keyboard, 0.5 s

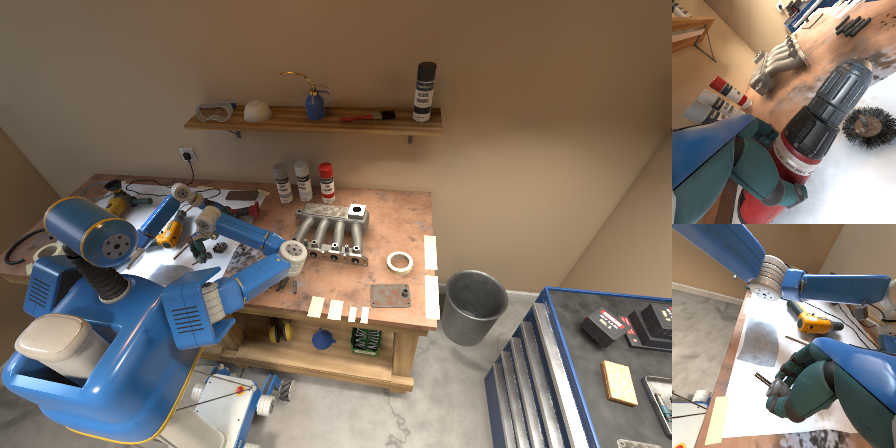R -598 955 818, -4 95 -32, -78 17 60, 23, tips 15 27 124, 21 65 125, 4 65 125. L -603 1012 1083, 1 100 6, -99 2 -14, 57, tips 15 -12 124, 21 -82 125, 5 -85 125. Base. Camera 1064, -5 70 71, 100 7 0

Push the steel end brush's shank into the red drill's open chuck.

R> d19 r18 w3 k9 e18 l3 x15 L> d12 r2 s17 k4 q12 x15 thumb 1 0 1
